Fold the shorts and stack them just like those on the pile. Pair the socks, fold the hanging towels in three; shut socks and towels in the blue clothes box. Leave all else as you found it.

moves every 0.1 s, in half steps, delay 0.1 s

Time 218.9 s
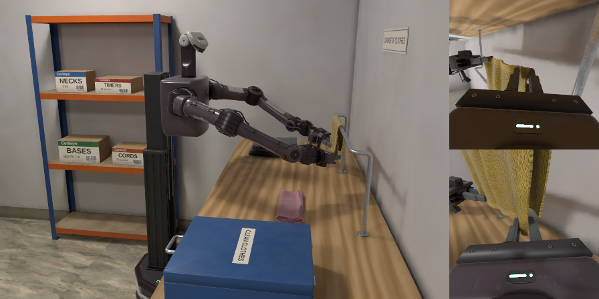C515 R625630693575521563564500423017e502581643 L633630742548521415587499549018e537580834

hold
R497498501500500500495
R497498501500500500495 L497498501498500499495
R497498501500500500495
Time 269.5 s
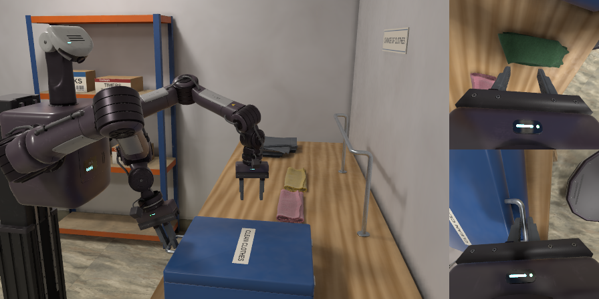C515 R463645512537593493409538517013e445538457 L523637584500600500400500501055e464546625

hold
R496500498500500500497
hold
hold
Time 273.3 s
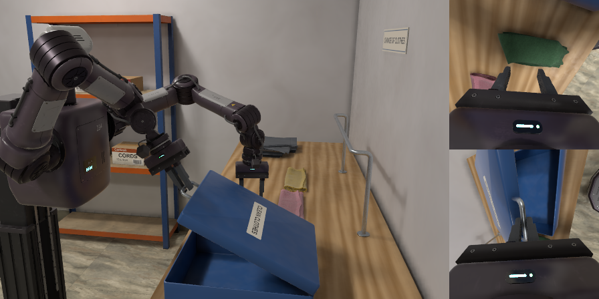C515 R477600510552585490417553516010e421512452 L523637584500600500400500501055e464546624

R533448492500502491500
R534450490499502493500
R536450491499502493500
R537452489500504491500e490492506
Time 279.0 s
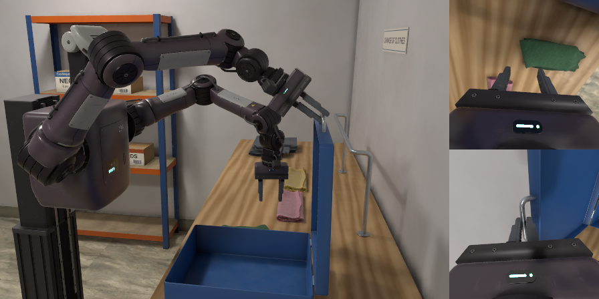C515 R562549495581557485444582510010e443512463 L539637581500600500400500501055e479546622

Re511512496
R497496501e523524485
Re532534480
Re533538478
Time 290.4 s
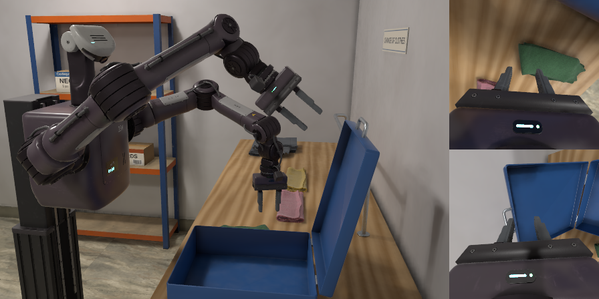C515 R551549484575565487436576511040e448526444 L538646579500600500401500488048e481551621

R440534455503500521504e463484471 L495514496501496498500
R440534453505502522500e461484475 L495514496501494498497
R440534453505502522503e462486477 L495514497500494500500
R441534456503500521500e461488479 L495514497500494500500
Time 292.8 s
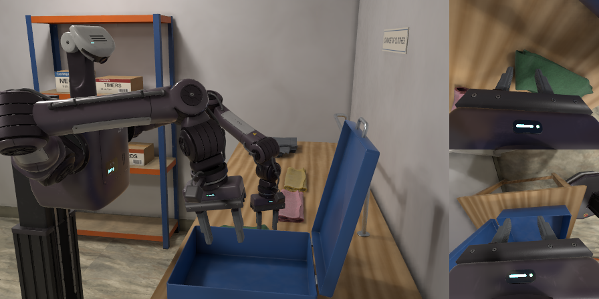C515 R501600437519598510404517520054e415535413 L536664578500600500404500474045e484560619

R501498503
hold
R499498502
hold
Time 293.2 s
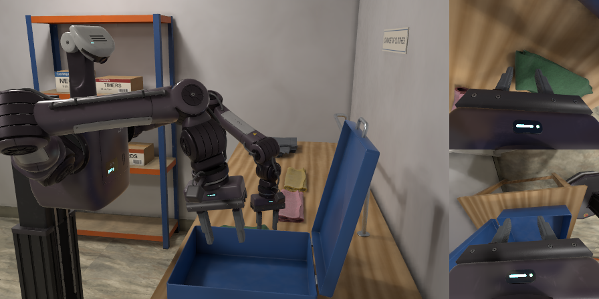C515 R502600437519598510404517521054e415535413 L536664578500600500404500474045e484560619

hold
L498500499
L497504501
L497506501
L499508502
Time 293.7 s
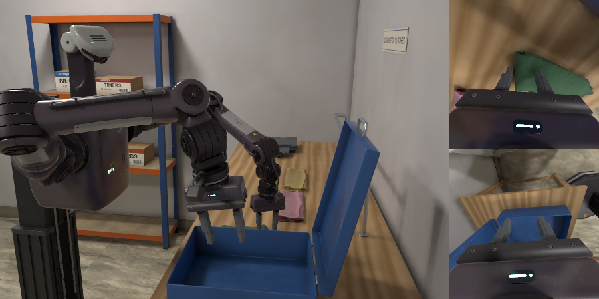C515 R502600437519598510404517521054e415535413 L536664577500600500404500474045e484561619

L499508502
L497506501
L497506501
L498506499
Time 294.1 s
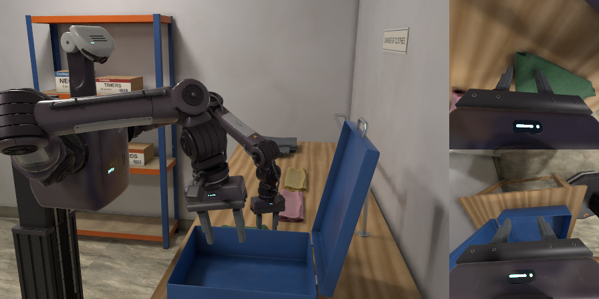C515 R502600437519598510404517521054e415535413 L536666578500600500404500474045e484562619

L498508499
L497506501
L497504501
L499502502
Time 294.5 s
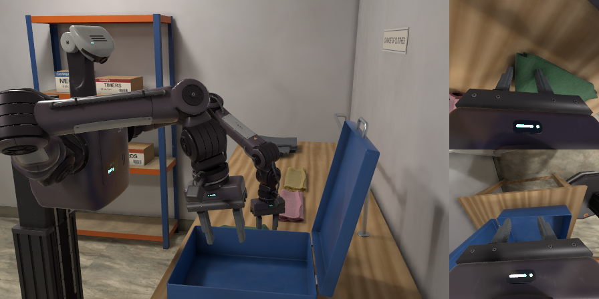C515 R502600437519598510404517521054e415535413 L536668577500600500403500474045e485562619

L499502502
L497504501
L497506501
hold
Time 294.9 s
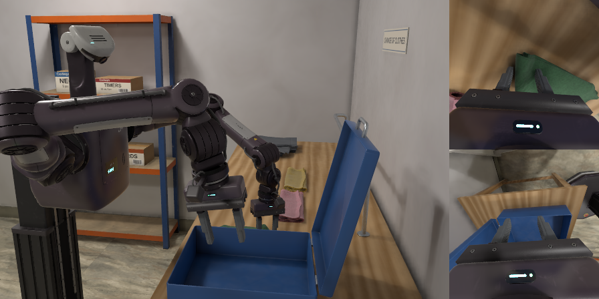C515 R502600437520598510404517521054e415535413 L536668577500600500403500474045e485563618

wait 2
L497506501500498500493
L495506502
L493504501500500500488
L491504500
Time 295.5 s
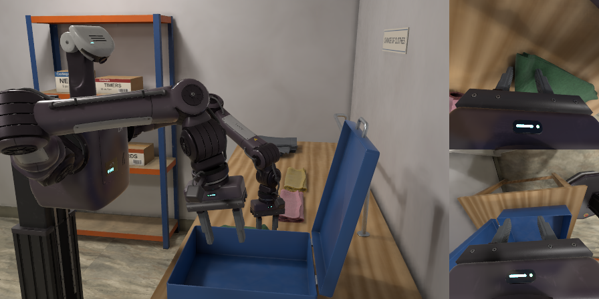C515 R502600437520598510404517521054e415535413 L536669577500600500404500473044e485563618

L491504500501500498483
L493504501
L493506501498500499494
L493506501
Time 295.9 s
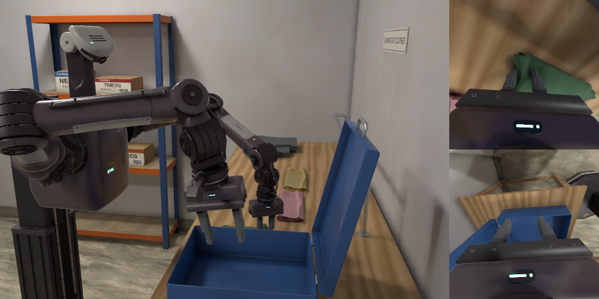C515 R501600437520598510404517521054e415535413 L535669577500600500404500473022e485563619

L493506501500500500494
L491506500
L493506501501500498492
L491506500500500500492
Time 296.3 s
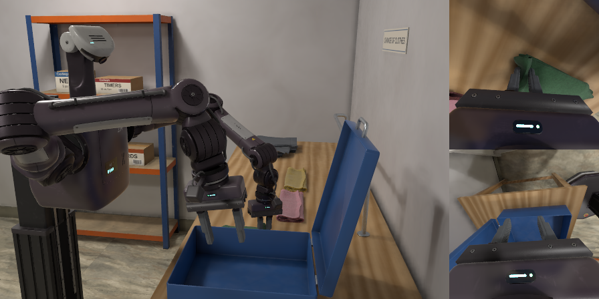C515 R502600437520598510404517521054e415535413 L534669577500600500404500473011e484563619

L492506503500500500495
L494508504500500500495
hold
hold
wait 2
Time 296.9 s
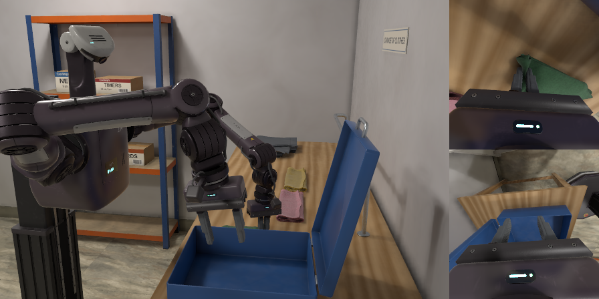C515 R502600437520598510404517521054e415535413 L533669576500600500404500473007e484563620

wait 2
L496496503
L496494503
L496492503
L496486503
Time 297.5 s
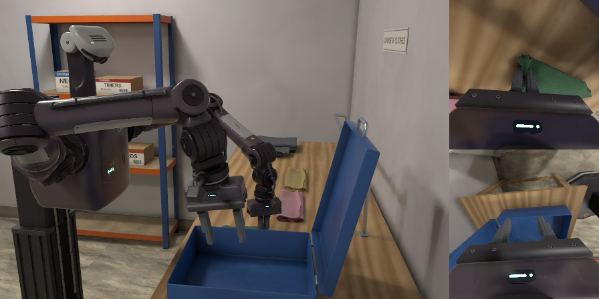C515 R502600437519598510404517521054e415535413 L533668576500600500404500473007e484563620

L497482501
L496480500502500501500
L489466504502506501500
L482450505500512500500
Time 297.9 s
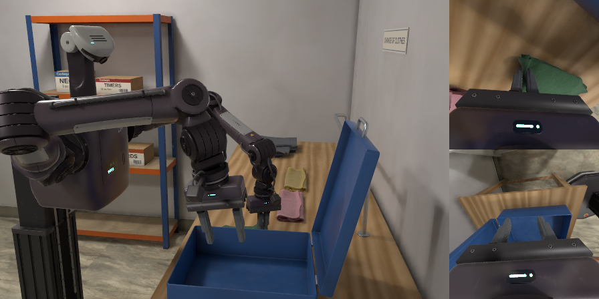C515 R502600437520598510404517521054e415535413 L533664577500600501403500474007e483561621

L477442507500514500500
L477442507500514500500
L477442507500514500500
L477442507500516500500e485470513
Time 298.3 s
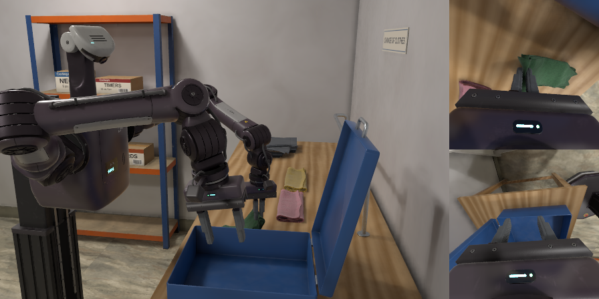C515 R502600437520598510404517521054e415535413 L528651578500600501401500484007e480555626

L477442507500516500500e483468512
L478444505499514502500
L475444506499514502500
L476442504500516500500e483468507
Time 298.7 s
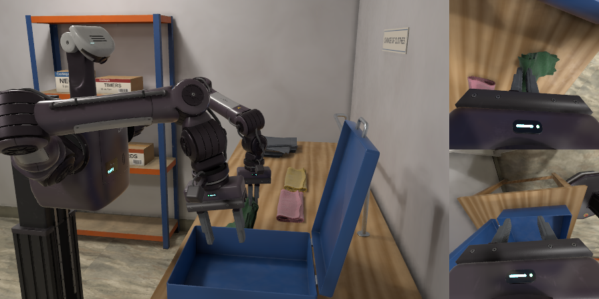C515 R502600437519598510404517521054e415535413 L524639579500600500400500495007e475549630

L474444499500522500500e483458498
L472444493502528501500e485460495
L471446490502532501500e484458492
L472446489500532500500e483458494
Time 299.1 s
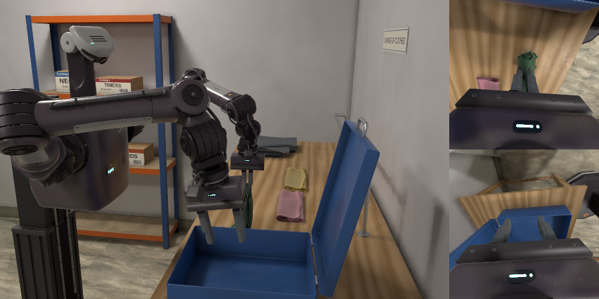C515 R502600437519598510404517521054e415535413 L518627578500600501401500514007e470541632

L472444489500532500500e480460495
L469444490500532500500e478458491
L469446490499532502500e478462491
L472446489499532502500e477460489
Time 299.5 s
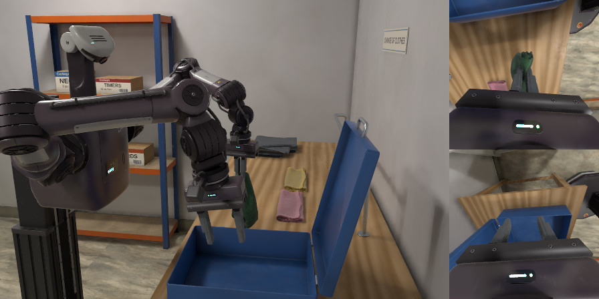C515 R502600437519598510404517521054e415535413 L512615576500600501407500537007e465532631

L471446490500532500500e473458487
L473448491500530500500e476466490
L483468494500518500500
L492490498500506500500
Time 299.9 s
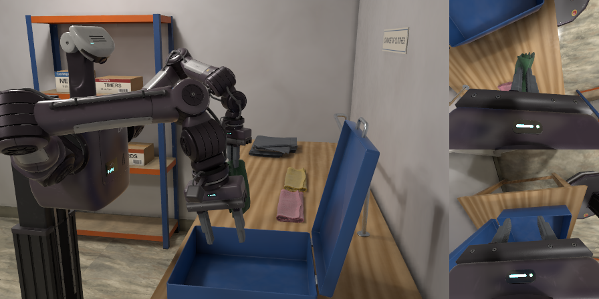C515 R502600437520598510404517521054e415535413 L507603573500600500418500557007e459524630

hold
hold
L499498502
hold
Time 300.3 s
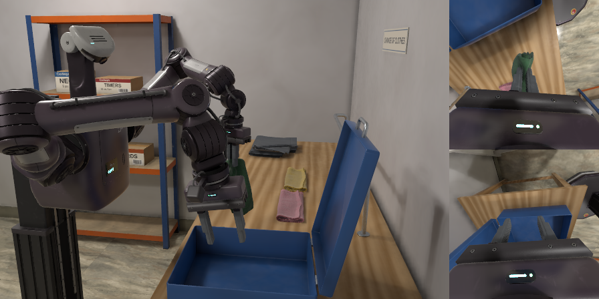C515 R502600437519598510404517521054e415535413 L506603573500600500418500558007e458523630

hold
hold
hold
hold
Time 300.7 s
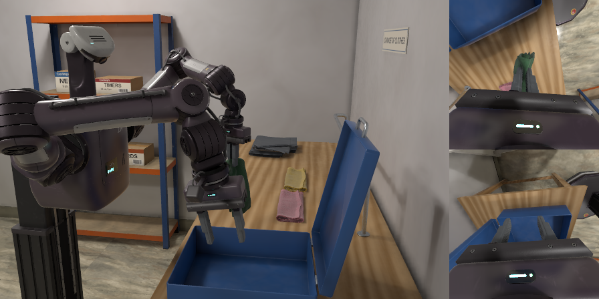C515 R502600437520598510404517521054e415535413 L506603573500600500418500558007e458523630

hold
hold
hold
hold
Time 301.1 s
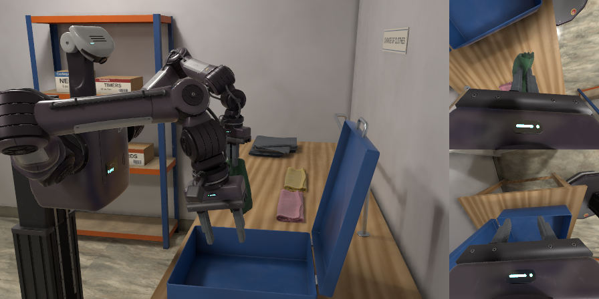C515 R502600437519598510404517521054e415535413 L506603573500600501418500558007e458523630

hold
hold
L492488485498516499500
L484478468496528498500
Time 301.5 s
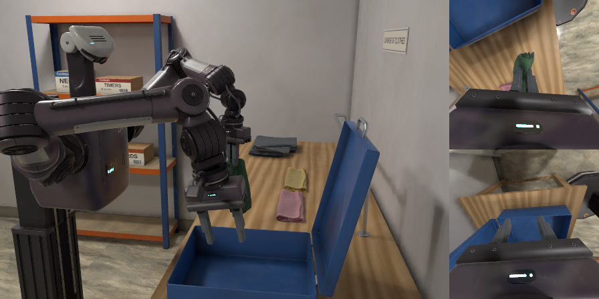C515 R502600437519598510404517521054e415535413 L506603573500600500419500559007e458523630

L481472462497532496500
L483472463497532496500
L483472463496534498500
L483474463496534498500
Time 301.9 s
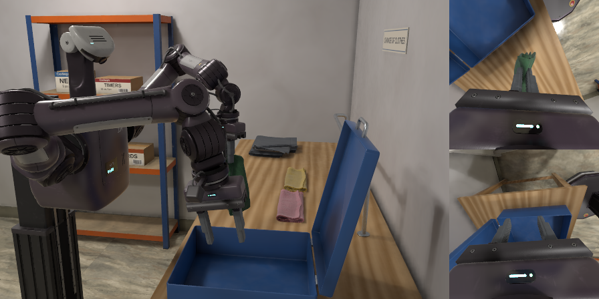C515 R502600437520598510404517521054e415535413 L503597564502600498436503576007e458521627

L483474463496532498500e496482480
L484472464496532498500e494480479
L482472464496532498500
L483476463496532498500
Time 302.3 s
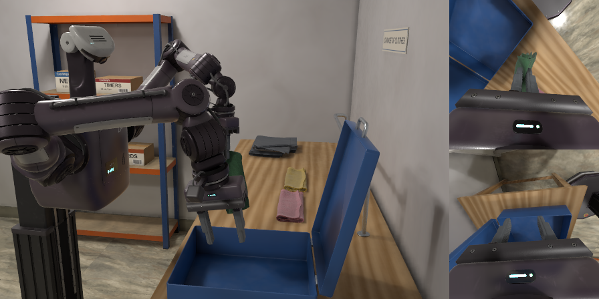C515 R502600437519598510404517521054e415535413 L500591556502600495457505590007e457517624

L483486456496528498500
L483496452496526500500
L482500449496526500500
L482502449496524500500
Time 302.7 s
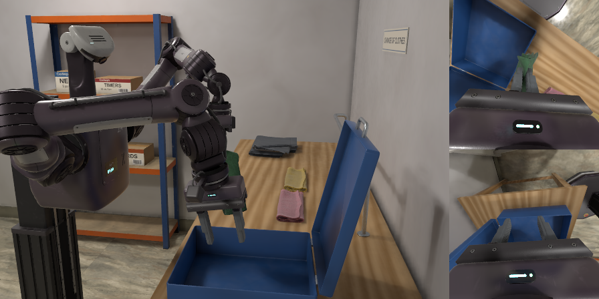C515 R502600437520598510404517521054e415535413 L496589546501600492477508597007e458515619

L484502450496524500500e513492464
L485500448496526500500
L482500449496526498500
L482502449498524499500
